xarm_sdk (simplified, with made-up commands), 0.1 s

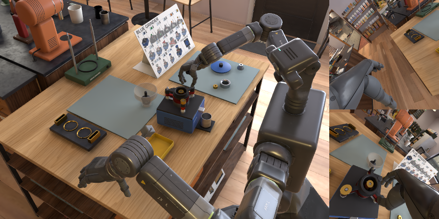R 473 -250 211, 0 0 -100, 97 -23 0, 34, tips 15 22 124, 23 71 125, 6 71 125, -10 40 66, -21 39 60. L 398 486 409, 0 0 -100, -100 0 0, 96, tips 15 12 123, 21 -106 124, 4 -106 125, -13 -107 122, -28 -104 102. Base. Camera 27 858 1142, 34 -65 -68, -90 -44 -2
right.set_servo_cartesian([473.0, -250.3, 210.6, 179.9, 0.0, 76.7])
right.set_gripper_position(301)
right.move_thumb(15.0, 22.3, 124.0)
right.move_index(23.5, 71.3, 125.4)
right.move_middle(6.2, 71.3, 125.2)
right.move_ring(-9.9, 40.0, 66.2)
right.move_little(-21.2, 38.7, 59.7)
left.set_servo_cartesian([397.5, 486.3, 408.8, -179.9, 0.1, -90.0])
left.set_gripper_position(850)
left.move_thumb(15.0, 12.0, 123.1)
left.move_index(21.1, -105.6, 124.2)
left.move_middle(4.0, -106.2, 125.3)
left.move_ring(-12.6, -106.9, 121.5)
left.move_little(-28.2, -104.4, 102.2)
base.move(0.0, 0.0, 0.0)

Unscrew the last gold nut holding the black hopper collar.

right.set_servo_cartesian([467.8, -224.4, 215.2, 179.9, 0.1, 53.7])
right.set_gripper_position(299)
right.move_thumb(15.2, 22.3, 124.0)
right.move_index(23.5, 71.5, 125.5)
right.move_middle(6.1, 70.9, 125.2)
right.move_ring(-9.5, 39.8, 65.7)
right.move_little(-21.0, 38.7, 59.7)
left.set_servo_cartesian([397.8, 487.1, 408.5, -179.9, 0.1, -90.0])
